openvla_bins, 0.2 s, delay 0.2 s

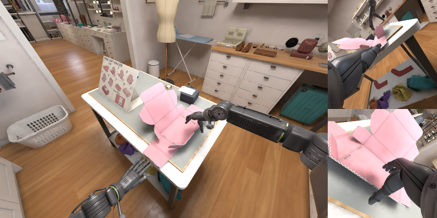R 168 97 659, 0 74 67, -74 -46 50, 81, tips 13 -11 103, 18 89 104, 3 90 105, -10 90 102, -24 87 86. L -114 331 548, 20 51 84, -54 77 -34, 23, tips 47 -87 62, 22 -121 81, 4 -126 89, -15 -121 82, -34 -104 70. Base. Head 0 43. Camera 1403, 0 -74 -68

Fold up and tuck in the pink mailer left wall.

128 140 139 129 128 128 255 128 128 128 128 128 128 128 128 128 128 128 128 128 127 129 128 128 128 128 128 128 75 128 128 128 128 128 128 128 128 128 128 128 128 128 128 128 128 128 128 128 128
